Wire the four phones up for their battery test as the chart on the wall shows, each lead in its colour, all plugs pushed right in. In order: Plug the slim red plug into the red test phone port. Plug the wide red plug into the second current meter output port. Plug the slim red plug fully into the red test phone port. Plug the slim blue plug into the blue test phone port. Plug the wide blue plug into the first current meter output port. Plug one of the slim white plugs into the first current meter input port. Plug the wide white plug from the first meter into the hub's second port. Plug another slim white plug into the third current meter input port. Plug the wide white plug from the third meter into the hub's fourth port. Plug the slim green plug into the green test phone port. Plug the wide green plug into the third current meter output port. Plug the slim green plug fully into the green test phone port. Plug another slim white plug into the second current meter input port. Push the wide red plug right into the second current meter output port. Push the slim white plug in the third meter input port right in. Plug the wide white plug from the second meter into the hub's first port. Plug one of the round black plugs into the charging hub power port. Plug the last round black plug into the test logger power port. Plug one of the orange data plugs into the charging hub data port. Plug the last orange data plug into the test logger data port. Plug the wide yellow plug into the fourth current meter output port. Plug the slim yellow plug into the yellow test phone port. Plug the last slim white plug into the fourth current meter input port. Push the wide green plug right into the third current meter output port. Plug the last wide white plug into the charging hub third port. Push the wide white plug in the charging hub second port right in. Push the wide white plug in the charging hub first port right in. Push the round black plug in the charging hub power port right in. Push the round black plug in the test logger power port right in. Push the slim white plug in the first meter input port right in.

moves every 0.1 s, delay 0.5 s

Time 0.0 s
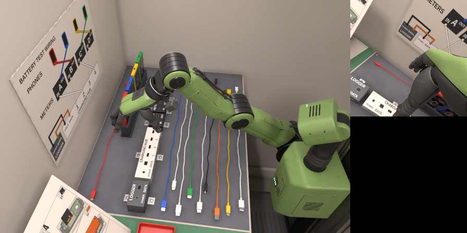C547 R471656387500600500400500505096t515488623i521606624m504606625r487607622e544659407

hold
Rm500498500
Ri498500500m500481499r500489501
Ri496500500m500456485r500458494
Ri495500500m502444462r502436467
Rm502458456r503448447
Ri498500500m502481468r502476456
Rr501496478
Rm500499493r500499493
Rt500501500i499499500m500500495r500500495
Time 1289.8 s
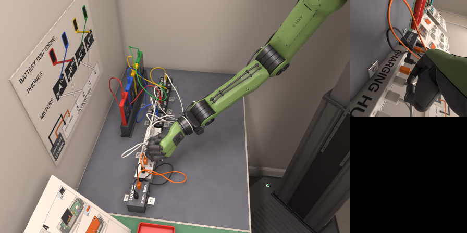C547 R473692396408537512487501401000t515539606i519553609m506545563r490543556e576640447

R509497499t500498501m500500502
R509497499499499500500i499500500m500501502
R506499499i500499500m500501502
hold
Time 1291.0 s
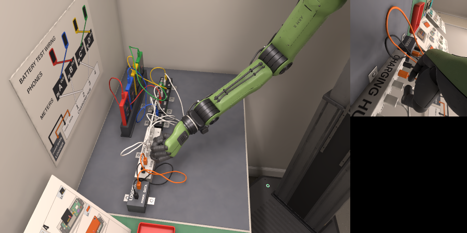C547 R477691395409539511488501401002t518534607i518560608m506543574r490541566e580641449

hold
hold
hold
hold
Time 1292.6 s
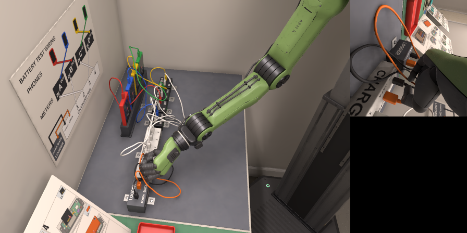C547 R471691379411543514486502401002t518534607i518560608m506543574r490541566e573641433

hold
Ri500495500
Rt500502500i500495500
Rt500497500
Rt500500499
Rt500504497i501495497m500500498r500500498
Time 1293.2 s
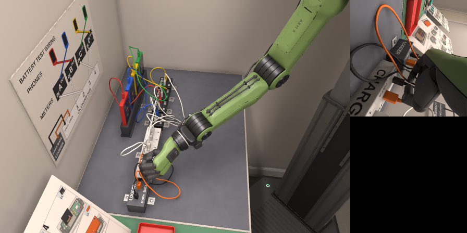C547 R470691379411543514486502401000t518536606i519556608m506544574r490541566e573641433

Rt500505498m500500497r500500497
Rm500500497
Rt500505498m500500497r500500497
Rt500506498i501495497m500500497r500500497
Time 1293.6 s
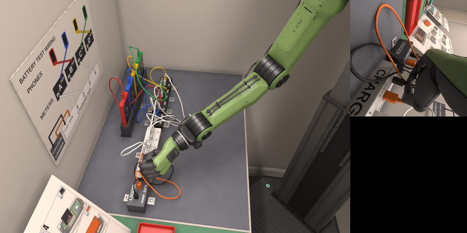C547 R470691379411543514486502401000t518536607i519552608m506543574r490541566e573641433

Rm500500497
Ri501494496m500500497r500500497
R500501499t501507497m500500497
Rm500500497r500501497
R500502499m500500497
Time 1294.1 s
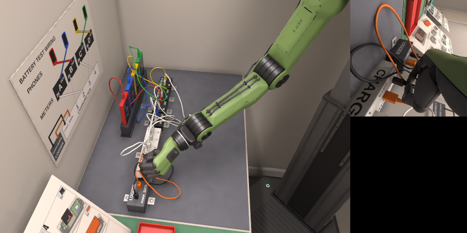C547 R470691379411543514486502401000t518537606i519551608m507544571r490541563e573641433

R500503500t501509496i502492495r500501498
R501504500t501510495i502491494m500501498r500501498
R501505500t501511494
Rt502512494i503489493r500501499
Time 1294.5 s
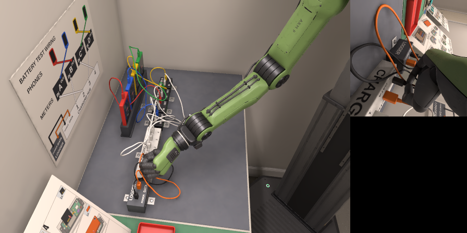C547 R470691379411543514486502401000t517537606i519552608m507544567r490541559e573641433

hold
hold
hold
R501505501
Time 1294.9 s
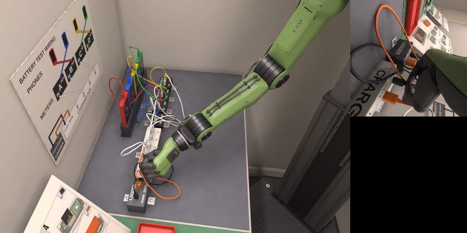C547 R470691379411543513486502401000t517537606i519552608m507544564r490542557e573641433

R502506502
R502507502
R502508503
R502508503
R502509503
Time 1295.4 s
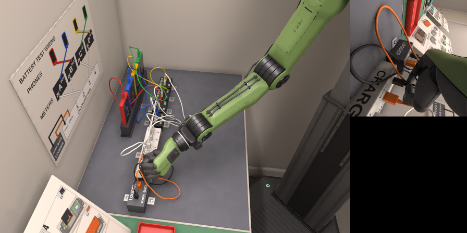C547 R471692379410542513486501401000t516537606i519552609m507545563r490543556e573641432

hold
R501509503
hold
hold
